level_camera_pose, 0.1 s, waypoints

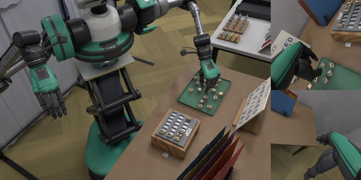R -291 589 561, 0 100 0, 48 0 -88, 96, tips 15 -12 123, 21 106 124, 4 106 125, -13 107 122, -28 104 102. L 292 816 841, -1 100 1, -34 -1 94, 12, tips 15 -28 124, 15 -66 126, 6 -44 75, -10 -41 66, -21 -40 60. Base. Camera 954, -3 70 72, 100 5 0
R427647390500600500548500412096t500500500i500500500m500500500r500500500l500500500 L573704460499600501466499594012t500500500i500500500m500500500r500500500l500500500 B500500500

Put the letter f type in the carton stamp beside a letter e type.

R428647390500600500548500412096 L582722470500600499442501581012r500500499l500500499
